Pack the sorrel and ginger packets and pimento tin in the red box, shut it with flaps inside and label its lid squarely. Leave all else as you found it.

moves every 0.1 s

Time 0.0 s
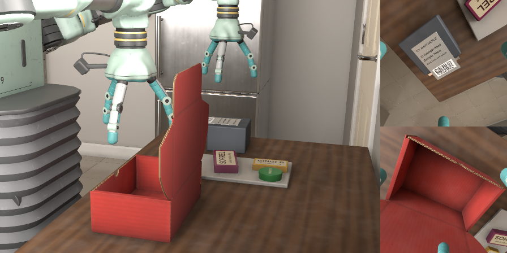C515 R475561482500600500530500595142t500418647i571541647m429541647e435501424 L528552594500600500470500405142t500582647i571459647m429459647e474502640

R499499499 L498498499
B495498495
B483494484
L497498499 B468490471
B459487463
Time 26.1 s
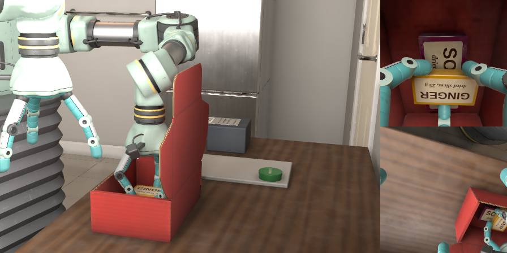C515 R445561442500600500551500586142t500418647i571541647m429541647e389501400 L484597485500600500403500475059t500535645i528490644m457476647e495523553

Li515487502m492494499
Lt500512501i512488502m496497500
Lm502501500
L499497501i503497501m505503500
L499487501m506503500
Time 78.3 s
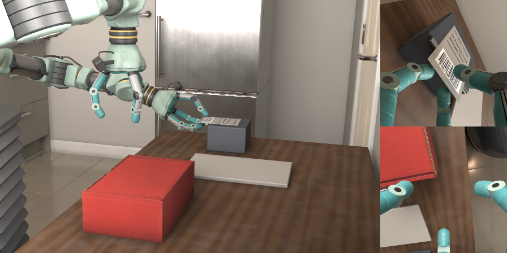C515 R467563520500600500444500583081t500452647i542525647m458525647e440507455 L512589607590537478536407491027t500521647i519489646m481489647e397563653

Rt500512500i490494500 Lt500494500m504502500
Rt500512500i490494500m510494500 Lt500494500i496502500m504502500
Rt500512500i490494500m511494500 Lt500494500i496502500m504502500
Rt500511500i490494500m511493500 Lt500494500i496502500m504503500
Rt500504499i496497499m505497499 Lt500494500i496502500m504503500
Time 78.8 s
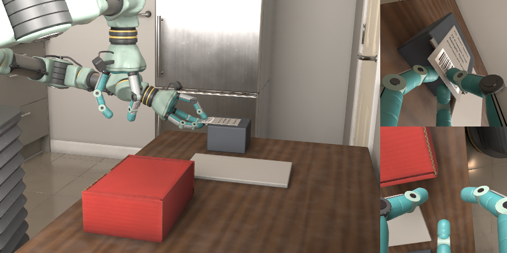C515 R467563520500600500444500583044t500471647i527516647m473515647e440507455 L512589607590537478536407491012t500512647i513492647m487492647e397563653

Rt500509497i489493496m511493496 Lt500494500i496502500m504503500
Rt500502499i498499499m503498499 Lt500500499i496502500m505502500
Rt500508498i491495497m509495497 Lt500501499i496503500m505502500
Rt500498502i502501502m498501502 L499500499i496503500m505503500
Rt500502500i497498500m503498500 Li496503500m505503500
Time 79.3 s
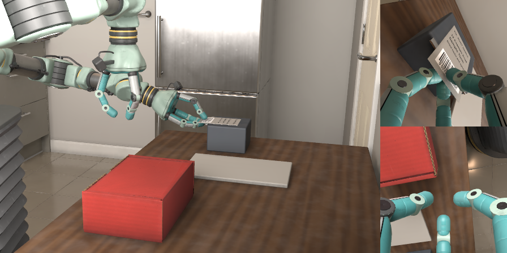C515 R467563520500600500444500583031t500476646i520512645m480511645e440507455 L512589607590537478536407491004t500513647i508496647m493496647e397563653

Rt500496501i504502502m496502502 Li495503500
Rt500497501m497502501 Lt500495498i495502497m505503497
Rt500497501 Lt500489495i488506492m512507491
Lt500484491i481510485m519511485
R499499498 L499498499t500484491m520511485
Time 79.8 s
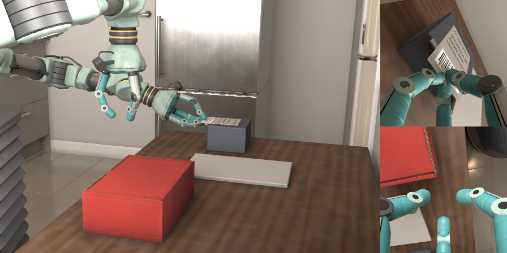C515 R467563520500600500444500583037t500473647i523513646m477513646e440507455 L512589607590537478536407491000t500511646i506498646m495498646e397563653

R499499494500502500500 L499494499t500484491i481510486
R500498488500505500500 L500489499
R501498480500508500500 L503479498
R501498474500510500500 L506470497
R502498471500511500500 L509461497
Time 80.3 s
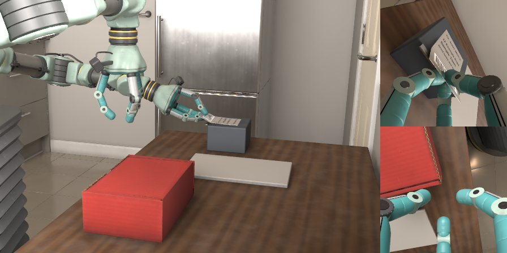C515 R468563515500600500451500587038t500473647i523513646m477513646e439507451 L513583606590537478536407491000t500509646i506498645m495498646e398561653

R502498470500512500500 L510456495
R503498469500512500500 L508452490500502501500
R502498469500513500500 L502450483501505501500e515472497
R502498469500513500500 L494459466502513503500
R502498469500513500500 L486473448503521505500
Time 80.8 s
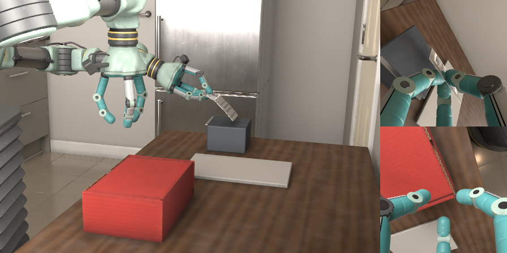C515 R469563504500600500466500594038t500473647i523513646m477513646e437507441 L515567600588539472537408488000t500509646i506498645m495498646e402552653

R502498469500512500500 L481486435504527506500
R502499469500512500500 L479494428504530506500
R503499469500512500500 L478496425503531505500
R503499469500513500500 L478498425502532504500
R502498469500513500500 L478498424501532504500
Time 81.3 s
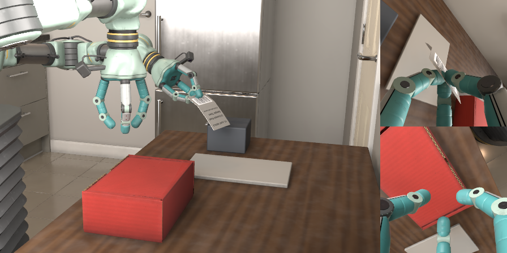C515 R470563492500600500481500598038t500473647i523513646m477513646e434508433 L507565573569546444535411470000t500509646i506498645m495498646e410547649

R502498469500513500500 L478498424501532503500
R502498469500512500500 L478498424500532502500
R502498469499512500500 L478498424499532501500
R502498469499512500500 L478499424498532501500
R502498469499512500500 L478499424498532500500
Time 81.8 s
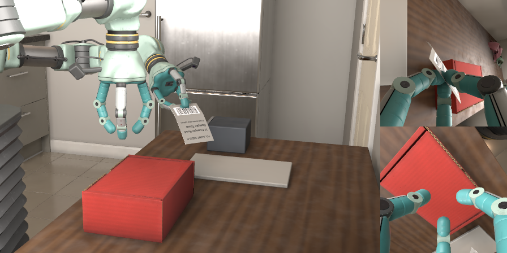C515 R471562481500600500497500600038t500473647i523513646m477513646e430508425 L499566544539548421523412458000t500509646i506498645m495498646e421549638

R502498469500512500500 L478499424497532500500
R503498469500512499500 L479499423496532499500
R502498470500513499500 L479500423494532499500
R502498470500513499500 L479499423493531499500
R502498470500513500500 L478499424492531499500
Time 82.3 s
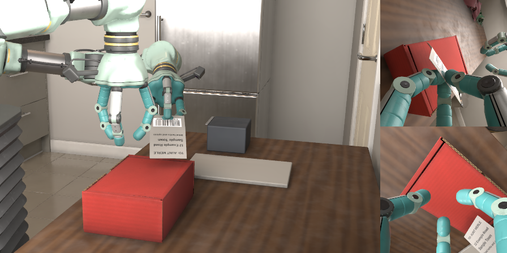C515 R473562469500600500513500599038t500473647i523513646m477513646e426509418 L490566515504543410504410458000t500509646i506498645m495498646e435553618

R502498470500512500500 L479499425492530499500
R502498473500511500500 L480499432492527499500
R501498478500509500500 L483499443493522499500
R501498486 L488499462495514499500
R500498493 L493499480497508499500
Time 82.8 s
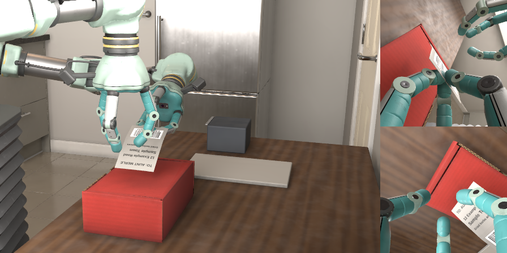C515 R474562460500600500526500597038t500473647i523513646m477513646e422510412 L483566493476535409492406466000t500509646i506498645m495498646e443555593

hold
hold
hold
hold
hold
hold
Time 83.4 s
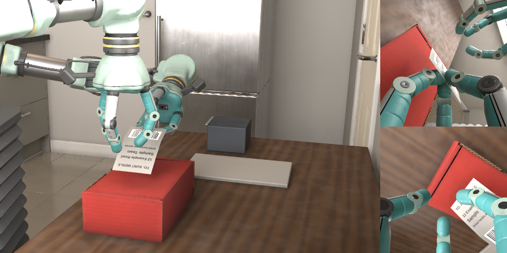C515 R474562460500600500526500597038t500473647i523513646m477513646e422510412 L483566492475534409491406467000t500509646i506498645m495498646e444555590

R498499502 L498499502
R498498503 L498499503
hold
hold
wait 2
R500500505 L499505501
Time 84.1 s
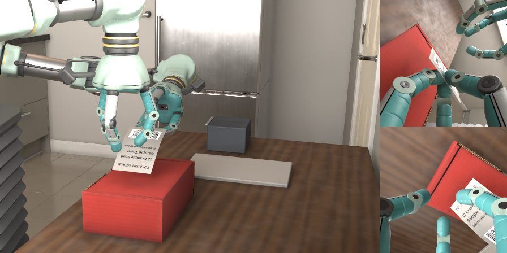C515 R474562460500600500526500597038t500473647i523513646m477513646e422510412 L483566492475534409491406467000t500509646i506498645m495498646e444556591

R501502509 L500512501
R503505514 L500521502500499500500
R504506518 L500526504
R505507520 L500527506
R505508521 L501524509
